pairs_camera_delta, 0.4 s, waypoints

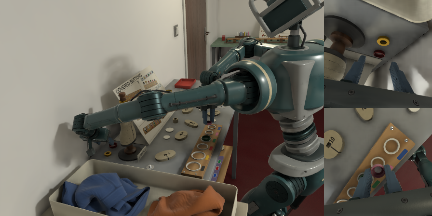R 218 59 1261, 7 91 40, 88 -25 40, 28. L -247 147 1167, 22 42 88, -97 -2 25, 52. Base. Camera 661, -8 -91 -40

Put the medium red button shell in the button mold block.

R: position x=+0 y=+3 z=+1 grip=-28 | L: position x=+8 y=+5 z=+54 rotation rx=+3.8 ry=+0.1 rz=-1.1 | base forward=+0 left=+0 turn_left=+0.0
